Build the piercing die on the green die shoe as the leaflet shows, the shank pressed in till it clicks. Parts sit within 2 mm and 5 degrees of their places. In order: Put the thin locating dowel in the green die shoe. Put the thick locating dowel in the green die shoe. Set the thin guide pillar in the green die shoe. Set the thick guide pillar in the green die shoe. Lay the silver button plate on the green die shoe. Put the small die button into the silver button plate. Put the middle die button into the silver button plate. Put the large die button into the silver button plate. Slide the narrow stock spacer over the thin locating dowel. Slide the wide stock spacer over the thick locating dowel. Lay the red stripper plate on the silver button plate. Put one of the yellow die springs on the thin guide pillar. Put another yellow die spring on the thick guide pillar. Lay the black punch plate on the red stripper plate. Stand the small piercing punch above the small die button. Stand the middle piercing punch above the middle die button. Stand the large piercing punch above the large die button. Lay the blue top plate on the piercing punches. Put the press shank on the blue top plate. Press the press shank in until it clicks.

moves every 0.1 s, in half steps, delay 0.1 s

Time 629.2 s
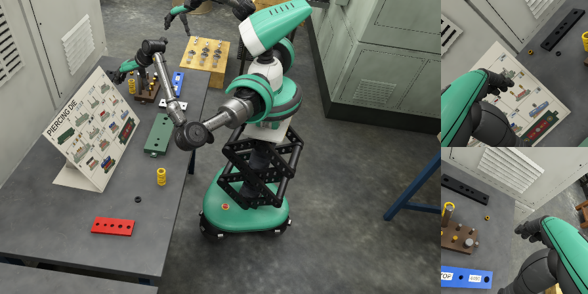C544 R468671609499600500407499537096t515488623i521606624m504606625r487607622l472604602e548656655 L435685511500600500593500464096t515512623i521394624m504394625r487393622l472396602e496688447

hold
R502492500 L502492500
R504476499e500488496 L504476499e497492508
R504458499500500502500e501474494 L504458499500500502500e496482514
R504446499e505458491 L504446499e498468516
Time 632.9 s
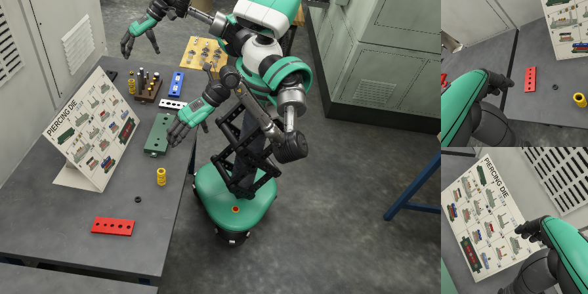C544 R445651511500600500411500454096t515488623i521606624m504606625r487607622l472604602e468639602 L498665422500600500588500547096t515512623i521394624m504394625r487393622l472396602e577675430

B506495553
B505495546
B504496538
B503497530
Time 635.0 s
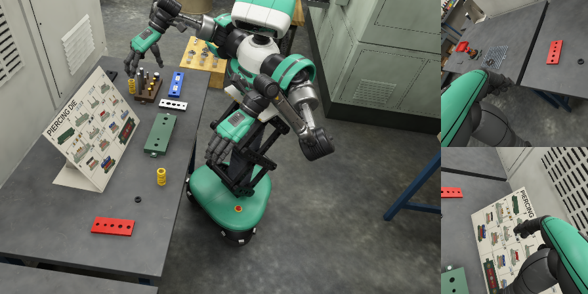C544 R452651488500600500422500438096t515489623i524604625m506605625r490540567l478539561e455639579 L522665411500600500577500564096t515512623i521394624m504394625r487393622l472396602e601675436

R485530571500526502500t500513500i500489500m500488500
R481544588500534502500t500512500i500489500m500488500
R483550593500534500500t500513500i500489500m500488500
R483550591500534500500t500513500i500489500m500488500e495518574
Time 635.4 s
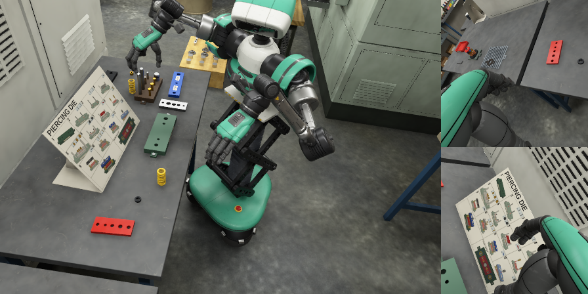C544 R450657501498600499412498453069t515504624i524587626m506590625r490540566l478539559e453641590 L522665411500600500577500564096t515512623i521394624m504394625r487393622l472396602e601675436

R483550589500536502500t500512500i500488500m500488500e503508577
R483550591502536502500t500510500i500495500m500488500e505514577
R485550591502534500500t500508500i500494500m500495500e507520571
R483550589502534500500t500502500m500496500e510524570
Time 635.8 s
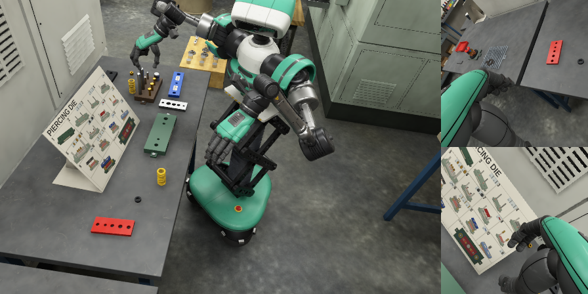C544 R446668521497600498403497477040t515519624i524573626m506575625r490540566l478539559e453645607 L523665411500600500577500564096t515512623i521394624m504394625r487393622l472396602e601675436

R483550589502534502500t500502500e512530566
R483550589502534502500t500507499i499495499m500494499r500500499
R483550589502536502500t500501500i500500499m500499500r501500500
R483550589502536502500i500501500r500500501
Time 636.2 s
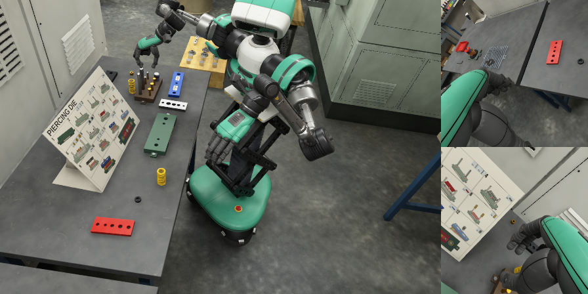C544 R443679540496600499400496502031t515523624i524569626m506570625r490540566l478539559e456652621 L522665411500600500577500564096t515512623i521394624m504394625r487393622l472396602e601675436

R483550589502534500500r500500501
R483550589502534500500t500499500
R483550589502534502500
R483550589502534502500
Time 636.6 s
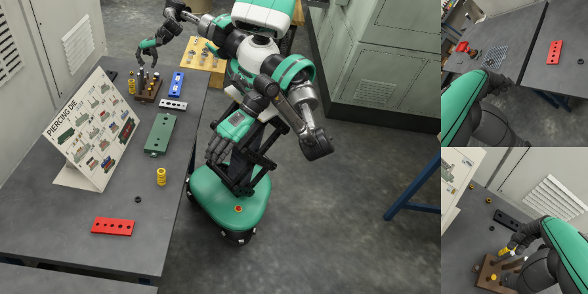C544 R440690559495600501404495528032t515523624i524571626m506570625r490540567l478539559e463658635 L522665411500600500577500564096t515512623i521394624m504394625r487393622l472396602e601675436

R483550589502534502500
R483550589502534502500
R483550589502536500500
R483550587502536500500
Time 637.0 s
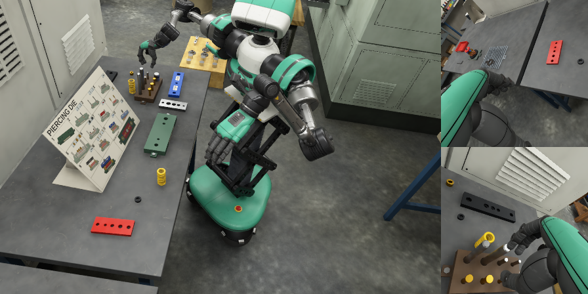C544 R436701579494600503414493551032t515523624i524571626m506570625r490540567l478539559e474663648 L522665411500600500577500564096t515512623i521394624m504394625r487393622l472396602e601675436

R483550587502534502500
R484550583502532502500
R487552575502530502500
R489548553502522500500
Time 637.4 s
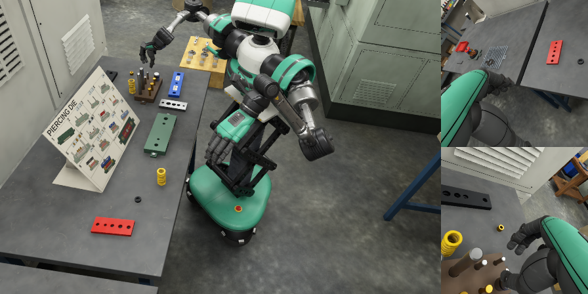C544 R433712598494600506430492571032t515523624i524570626m506570625r490540567l478539559e485665656 L522665411500600500577500564096t515512623i521394624m504394625r487393622l472396602e601675436

R495540528
R499526508500502500500
hold
R500502500
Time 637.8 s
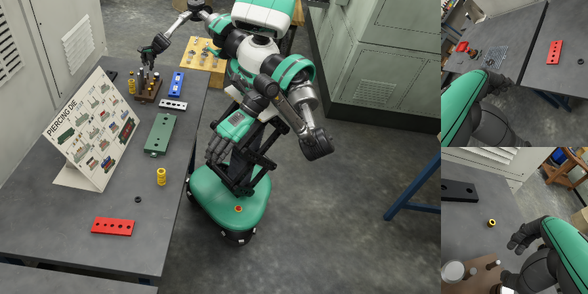C544 R432721605495600507438492578032t515523624i524570626m506570625r490540567l478539559e488664658 L522665411500600500577500564096t515512623i521394624m504394625r487393622l472396602e601675436

hold
hold
R496510498t500505500i500494500m500495500
R493522495
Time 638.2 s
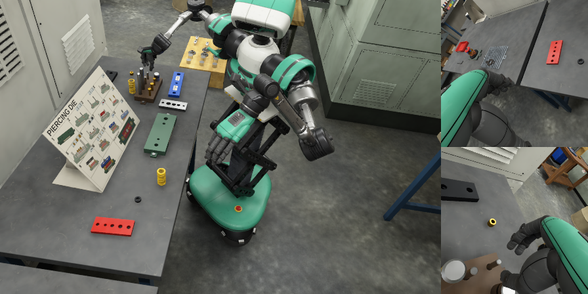C544 R432721605495600507438492578032t515523624i524570626m506570625r490540567l478539559e488664658 L522665411500600500577500564096t515512623i521394624m504394625r487393622l472396602e601675436

R495530495i500494500m500495500
R498534498t500504500i500494500m500495500e491508495
R500530500t500504500i500494500m500495500
R500522500i500494500m500495500
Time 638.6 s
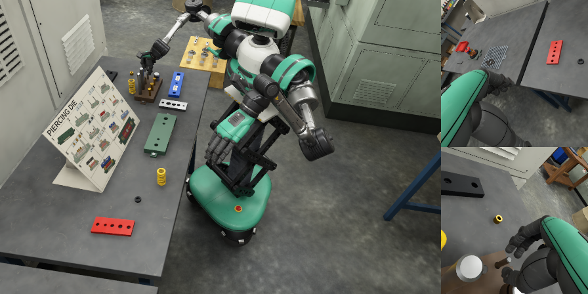C544 R431728605495600507438492578019t515529624i524562626m506563625r490540567l478539559e486665657 L522665411500600500577500564096t515512623i521394624m504394625r487393622l472396602e601675436

R502512500t500504500i500494500m500495500
Rt500504500i500494500m500495500
Rt500504500i500494500m500495500
Rt500504500i500494499m500495499
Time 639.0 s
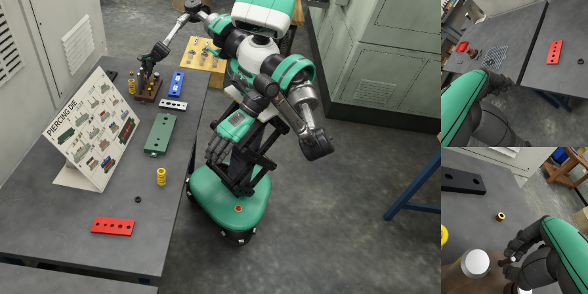C544 R431730605495600507438492578007t515534624i524555626m506557626r490540567l478539559e485665656 L522665411500600500577500564096t515512623i521394624m504394625r487393622l472396602e601675436

R500500500t500504500m500494499
Rt500504500i500498499m500500499
Rt500501499i499498499m500499499
Rt500505498i499496499m500498499r500500498
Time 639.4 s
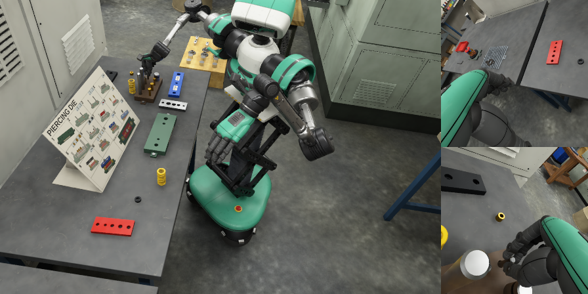C544 R431731605495600507438492578002t515537625i524552626m506555625r490540567l478539559e485665656 L522665411500600500577500564096t515512623i521394624m504394625r487393622l472396602e601675436

Rt500509497i498494498m500494498r500500497l501500497
hold
Rr500500497
Rt501509497m500494497r500500497l501500498
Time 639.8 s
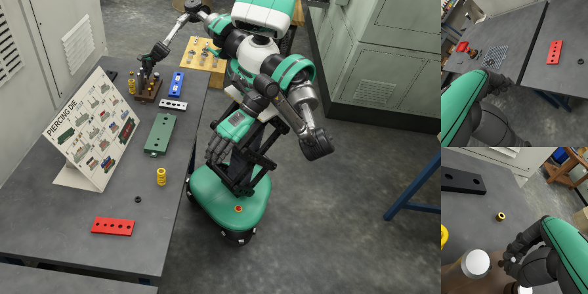C544 R431731605495600507438492578000t515538624i524551625m506554625r490540564l479539557e485665656 L522665411500600500577500564096t515512623i521394624m504394625r487393622l472396602e601675436

Rl501500498
R500498498500502500500r500500497l500500498
hold
Rr500500497l500500498
Rt501509497m499493497l500501498
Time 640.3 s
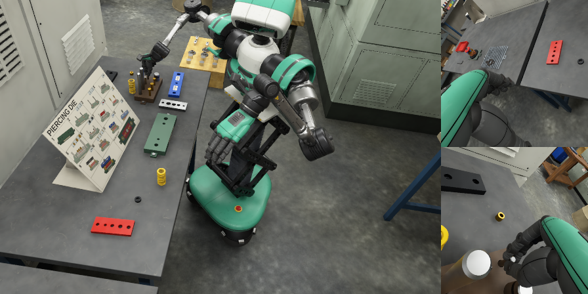C544 R431731605495600507438492578000t516538624i524551625m507555625r490540560l479539554e485665656 L522665411500600500577500564096t515512623i521394624m504394625r487393622l472396602e601675436

Rr500501498l500501498
R500494500r500501498
R500490500
R500482500t501510497i499495498r499501499l500501499
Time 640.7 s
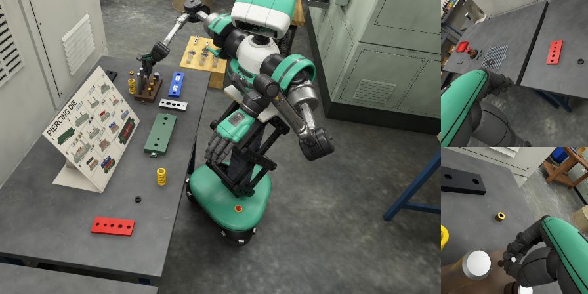C544 R431730605495600507438492578000t516538624i524551625m506554625r490541558l479540552e485665656 L522665411500600500577500564096t515512623i521394624m504394625r487393622l472396602e601675436

R500474500
R500462498500496500500
R497448496500490500500r500502499
R491440493500484500500
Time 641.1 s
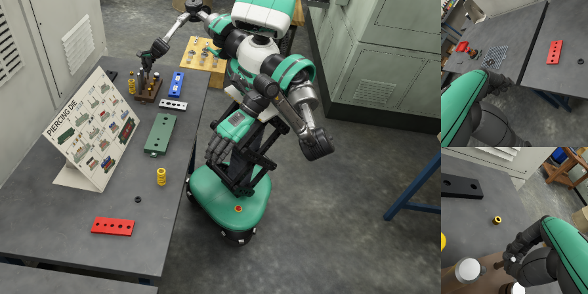C544 R431725604495600506437492577000t516539624i524550625m506554625r490541557l478541551e486665657 L522665411500600500577500564096t515512623i521394624m504394625r487393622l472396602e601675436

R487440490500478500500
R483442488500472500500e515508510
R484446486500468500500
R482448484500466500500
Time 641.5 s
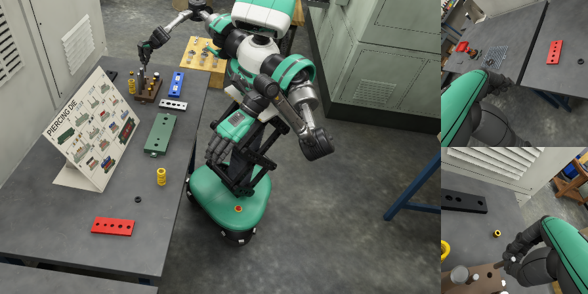C544 R428712602494600506426492567000t516539624i524550625m506554625r490543556l478541551e489665659 L522665411500600500577500564096t515512623i521394624m504394625r487393622l472396602e601675436

R482450484500464502500
R480450483500464502500
R480450483500466500500
R482452484500466500500
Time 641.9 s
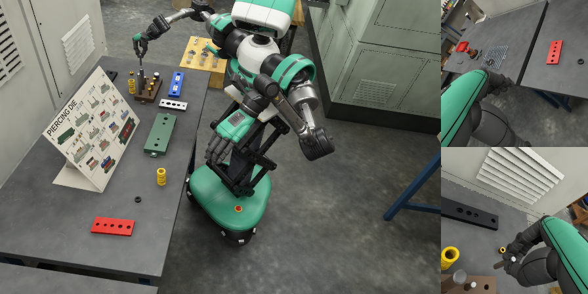C544 R423700598492600504410491542000t516539624i524550625m506554625r490543556l478541551e491665660 L522665411500600500577500564096t515512623i521394624m504394625r487393622l472396602e601675436

R484456486498468500500
R485466490498476500500
R491476493500484502500
R495488495500490502500
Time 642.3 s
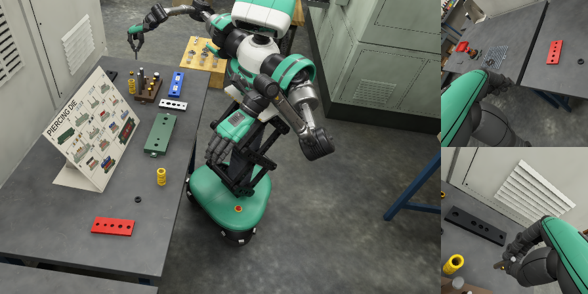C544 R420692596492600502403492524000t516539624i524550625m506554625r490543556l478541551e492666660 L522665411500600500577500564096t515512623i521394624m504394625r487393622l472396602e601675436

hold
R500498500
hold
Rt500509497i498497499m500493496
B500503503
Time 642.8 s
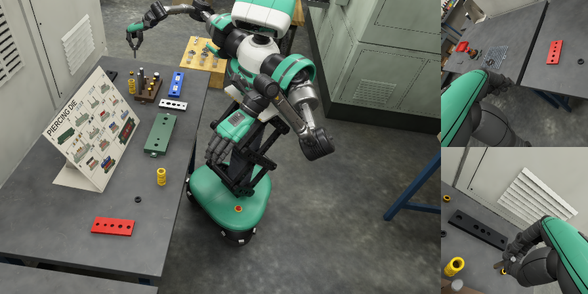C544 R419690595491600502402491520000t516539624i524550625m506554625r490543556l478541551e492666660 L522665411500600500577500564096t515512623i521394624m504394625r487393622l472396602e601675436

B498511511
B495521521
B493532530
B491540537
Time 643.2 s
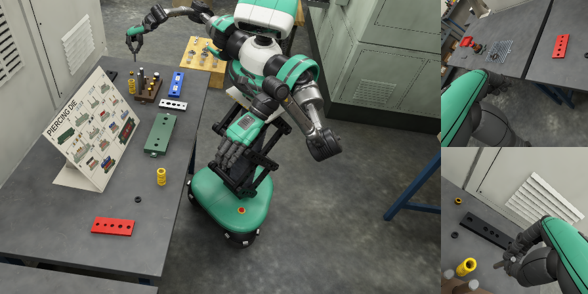C544 R421691586491600501402491516000t516539624i524551625m506554625r490543556l478541551e492666655 L532665407501600500574500567096t515512623i521394624m504394625r487393622l472396602e609675434

B490545542
B489546544
B490544542
B491538537
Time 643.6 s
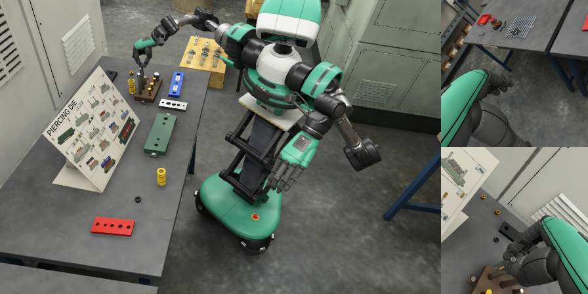C544 R436690555491600500400491503000t516539624i524551625m506554625r490543556l478541551e496666634 L569665391500600500565500576096t515512623i521394624m504394625r487393622l472396602e638675429

B493531530
B495521520
B498510509
hold
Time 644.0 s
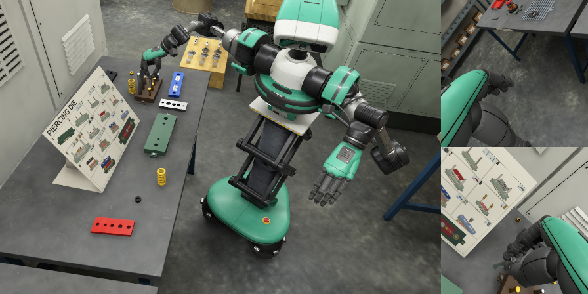C544 R447690537490600500401490495000t516539624i524551625m506554625r490543556l478541551e501666619 L593665384499600500559500581096t515512623i521394624m504394625r487393622l472396602e661675428

hold
hold
hold
hold
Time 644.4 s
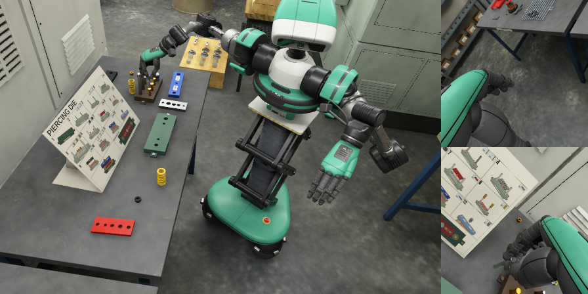C544 R445691538491600499400491496000t516539624i524551625m506554625r490543556l478541551e501666619 L590665385500600500559500581096t515512623i521394624m504394625r487393622l472396602e662675428

hold
Rt499509497i499496499
hold
hold
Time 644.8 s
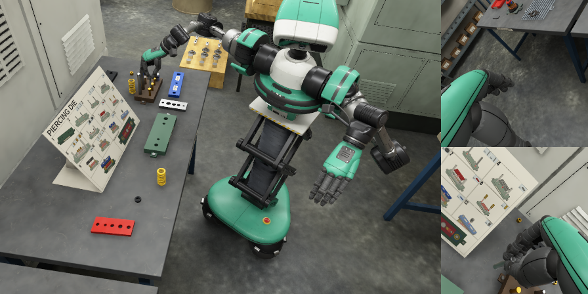C544 R446690538491600499401491495000t515539624i524551626m506554625r490543556l478541551e501666618 L591665385500600500559500581096t515512623i521394624m504394625r487393622l472396602e662675428

R505492489
R509492475500498500500
R516516454
R522544434500496500500
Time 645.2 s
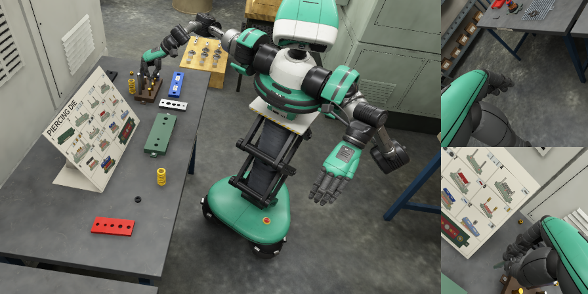C544 R447690534491600499401491495000t515539624i524550626m506554625r490543556l478541551e499665617 L591665385500600500559500581096t515512623i521394624m504394625r487393622l472396602e662675428

R525558425500494500500
R525562425
R525560425500496500500
R525560425500496500500
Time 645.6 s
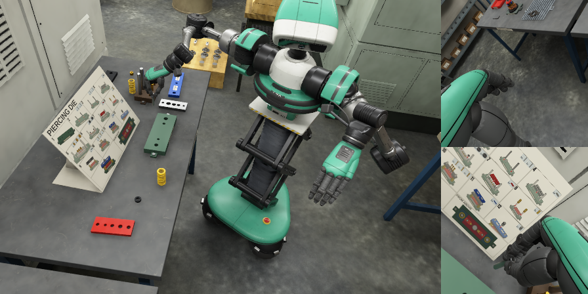C544 R452702518491600499401491492000t515539624i524550626m506554625r490543556l478541551e490663608 L591665385500600500559500581096t515512623i521394624m504394625r487393622l472396602e662675428

R525560425500494500500
R525560427
R522558432500496500500
R519552440500496500500
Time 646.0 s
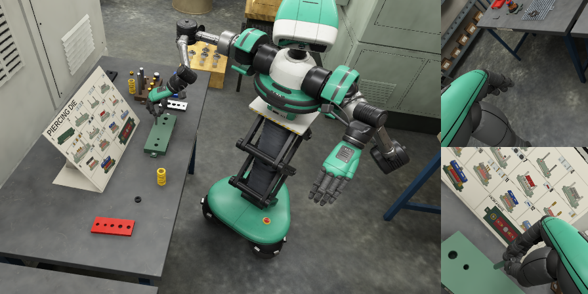C544 R457716502491600499401491488000t515539624i524550626m506554625r490543556l478541551e480664592 L591665385500600500559500581096t515512623i521394624m504394625r487393622l472396602e662675428

R515540460
R508528481
R503514494e497494494
Re498492500
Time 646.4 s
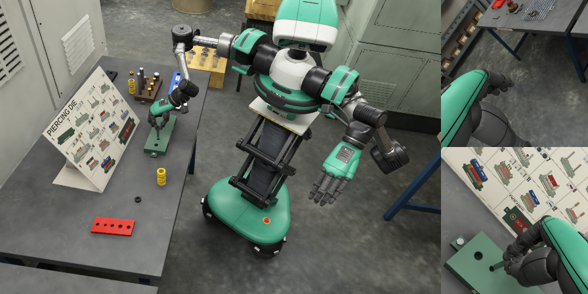C544 R460724494491600499401491487000t515539624i524550626m506555625r490543556l478541551e477667582 L591665385500600500559500581096t515512623i521394624m504394625r487393622l472396602e662675428

hold
hold
R500500498500500498500
R502504498502500496500
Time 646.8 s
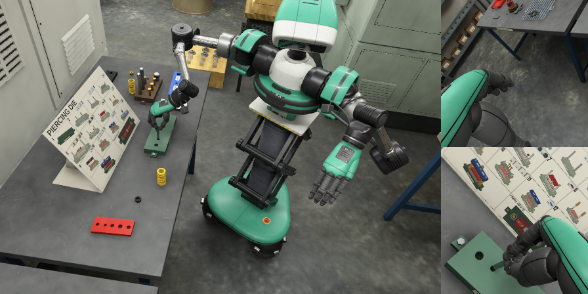C544 R460724494492600499401491487000t515539624i524550626m506555625r490543556l478541551e476666582 L591665385500600500559500581096t515512623i521394624m504394625r487393622l472396602e661675428

R502504498
R500506500
R500508502
R500508502
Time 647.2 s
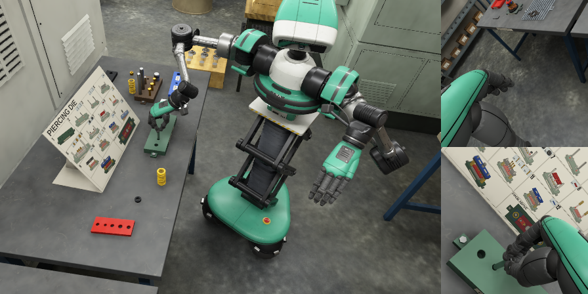C544 R460725494493600500401493487000t515539624i524550626m506555625r490543556l478541551e476666581 L591665385500600500559500581096t515512623i521394624m504394625r487393622l472396602e661675428

R500508500i499498499
R500510500
R500508500
R500510500
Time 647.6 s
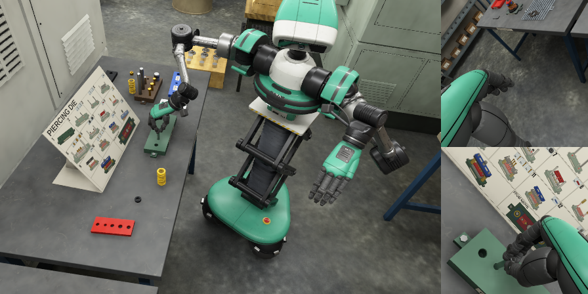C544 R460727494493600500401493487000t515539624i524551625m506555625r490543556l478541551e476667581 L591665385500600500559500581096t515512623i521394624m504394625r487393622l472396602e661675428

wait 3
Rt500505498i500499499m500496498
R500504502t500499500i500499500m500499500
Ri500501500m500501500
R500498502t500498500i500502500m500502500
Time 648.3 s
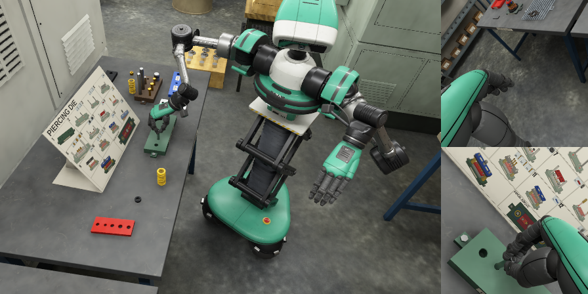C544 R460727494493600500401493487000t515537624i524551626m506555625r490543556l478541551e476667581 L591665385500600500559500581096t515512623i521394624m504394625r487393622l472396602e661675428

R502484502500500498500t500498500i500503500m500503500
R506470503t500497500i500503500m500503500
R519464510501500494500t500492500i500513500m500509500r500498503l500499502
R532470518499500490500t500487500i500517500m500513500r500497504l501498505
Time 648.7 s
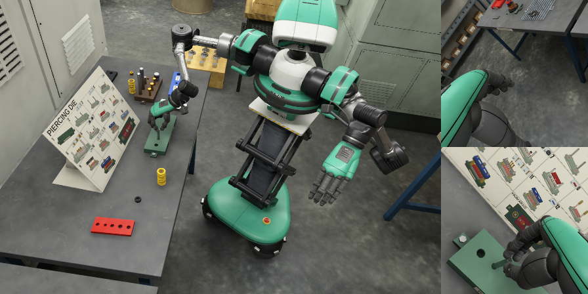C544 R461723494494600500401494487006t515535624i524554625m506558625r490543556l478541551e476666582 L591665385500600500559500581096t515512623i521394624m504394625r487393622l472396602e661675428

R528490518499500490500t500485500i500519500m500515500r500498506
R517510510t500490500l500499503
R508512503m500505500r500500502l500500502
R502506500r500500502l500500502
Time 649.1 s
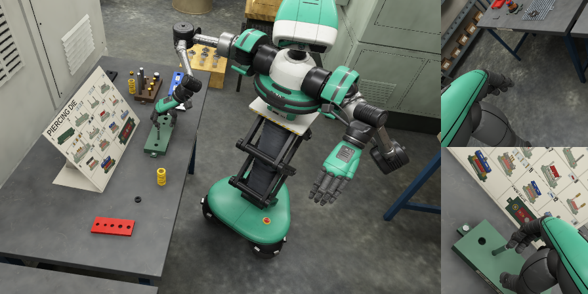C544 R466722497499600500401499487039t515520624i524574625m506574625r490540562l478539556e477665585 L591665385500600500559500581096t515512623i521394624m504394625r487393622l472396602e661675428

Rr500500502
Rr500500502l501500502
Rr500500502
Rr500500502l500500502
R500500502l500500501
hold
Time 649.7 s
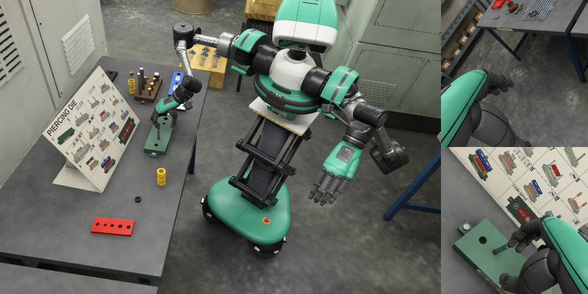C544 R466723497500600500401500487040t515519624i524575625m506574625r490540565l479539559e477666585 L591665385500600500559500581096t515512623i521394624m504394625r487393622l472396602e661675428

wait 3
R500502500
R502508500
R502516502
R500520502
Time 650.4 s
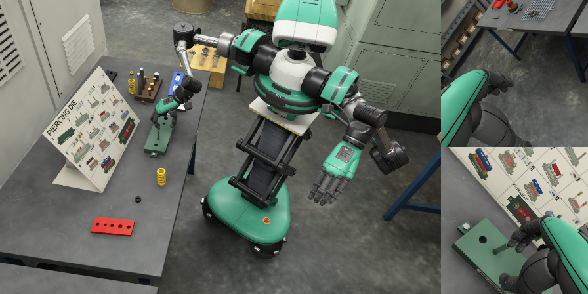C544 R466723497500600500401500487040t515519624i524575625m506574625r490540566l479539560e477666585 L591665385500600500559500581096t515512623i521394624m504394625r487393622l472396602e661675428

R500526504
R500530504
R500532504502500496500i500502501
R500530504i500502501
